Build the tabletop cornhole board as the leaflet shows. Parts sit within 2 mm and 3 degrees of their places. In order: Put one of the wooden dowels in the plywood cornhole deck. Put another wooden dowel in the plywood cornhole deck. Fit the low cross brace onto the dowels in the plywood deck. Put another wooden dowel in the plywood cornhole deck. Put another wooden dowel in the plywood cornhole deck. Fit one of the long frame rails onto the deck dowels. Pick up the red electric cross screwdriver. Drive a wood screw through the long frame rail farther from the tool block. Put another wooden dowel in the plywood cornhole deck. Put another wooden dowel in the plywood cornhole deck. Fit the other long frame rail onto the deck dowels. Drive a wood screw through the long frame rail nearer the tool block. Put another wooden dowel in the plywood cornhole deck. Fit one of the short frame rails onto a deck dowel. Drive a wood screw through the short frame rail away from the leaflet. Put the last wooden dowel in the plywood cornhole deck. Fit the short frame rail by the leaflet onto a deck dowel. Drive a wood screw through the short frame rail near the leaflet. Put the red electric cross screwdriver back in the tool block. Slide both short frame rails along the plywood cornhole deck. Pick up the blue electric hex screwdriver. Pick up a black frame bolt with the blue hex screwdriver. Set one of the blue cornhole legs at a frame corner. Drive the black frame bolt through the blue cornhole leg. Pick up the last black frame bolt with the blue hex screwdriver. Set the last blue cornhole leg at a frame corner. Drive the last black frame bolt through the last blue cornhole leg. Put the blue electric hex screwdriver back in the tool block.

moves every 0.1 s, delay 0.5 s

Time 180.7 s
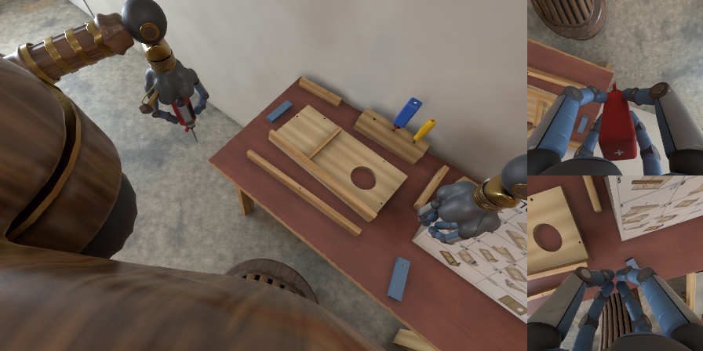C563 R615668296500600499475499403011t500485679i516500679m500516679r484500679e669539228 L443650375501600499409501458047t500532677i529496676m493465678r461504678e354589320

B501509514
hold
hold
hold
hold
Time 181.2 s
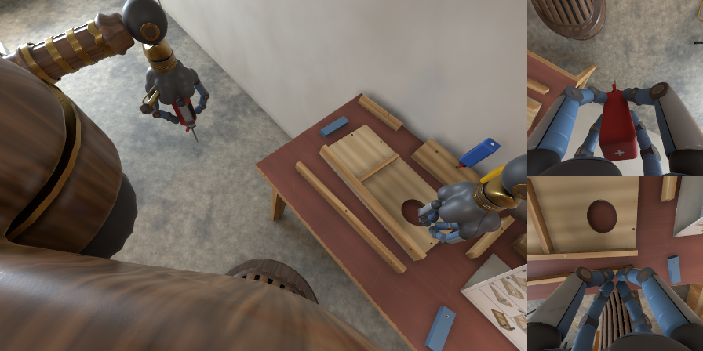C563 R616668296501600499474499403011t500485679i516500679m500516679r484500679e670539228 L444650375501600500409501458047t500532677i528495676m493465678r461504678e355589321

hold
hold
hold
hold
hold
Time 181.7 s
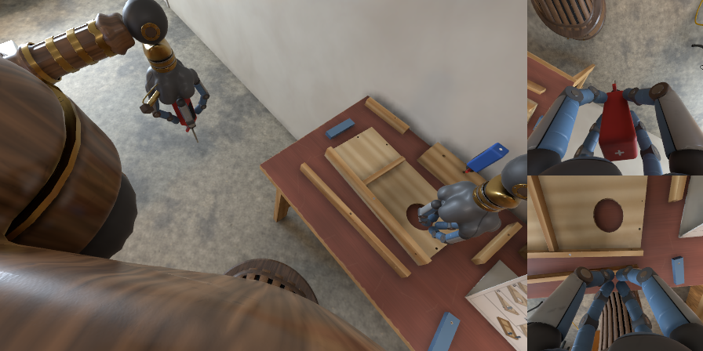C563 R615668296500600500475500403011t500485679i516500679m500516679r484500679e668539229 L443649375501600500409500458047t500532677i528495676m493465678r461504678e353589322

R517500498500505500500t500497500i503500500m500503500r497500500
R534500497500510500500
R545499496500514500500t500497500
R552499496501516500500e499496474
R554500496501516500500e499497476
